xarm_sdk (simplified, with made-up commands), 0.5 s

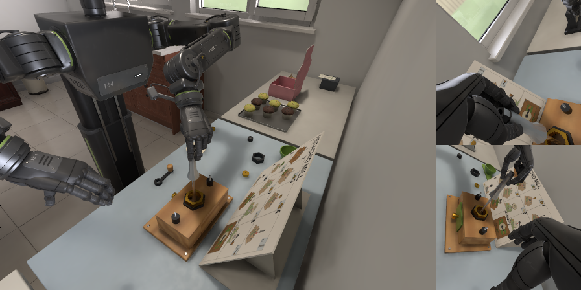R 437 -345 272, 0 1 -100, 66 75 0, 81, tips 13 -10 103, 18 89 104, 3 90 105, -11 90 102, -24 88 86. L 519 -123 263, 3 -3 -100, -82 57 -4, 10, tips 12 -24 104, 19 -46 106, 4 -47 105, -8 -36 47, -18 -35 43. Base. Camera 771 -409 591, -42 67 -62, 83 56 4
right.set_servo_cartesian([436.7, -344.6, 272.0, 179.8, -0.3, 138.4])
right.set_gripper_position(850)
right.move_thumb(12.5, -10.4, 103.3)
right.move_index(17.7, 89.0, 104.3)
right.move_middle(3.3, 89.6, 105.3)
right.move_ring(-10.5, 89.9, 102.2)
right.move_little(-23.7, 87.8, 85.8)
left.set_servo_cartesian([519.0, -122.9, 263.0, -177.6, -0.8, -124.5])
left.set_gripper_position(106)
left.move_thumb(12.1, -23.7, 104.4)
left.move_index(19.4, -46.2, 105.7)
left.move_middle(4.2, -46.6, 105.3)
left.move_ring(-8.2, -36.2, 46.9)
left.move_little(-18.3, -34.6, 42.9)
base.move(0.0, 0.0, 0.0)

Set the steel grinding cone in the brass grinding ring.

right.set_servo_cartesian([436.7, -344.4, 272.0, 179.8, -0.3, 138.4])
left.set_servo_cartesian([520.5, -122.8, 207.2, -177.8, -0.8, -123.6])
left.set_gripper_position(0)
left.move_thumb(12.6, -41.5, 98.5)
left.move_index(16.7, -33.7, 100.3)
left.move_middle(4.4, -38.8, 101.2)
left.move_ring(-8.3, -35.5, 47.4)
left.move_little(-18.0, -34.7, 43.0)
base.move(-0.1, -0.1, 0.0)
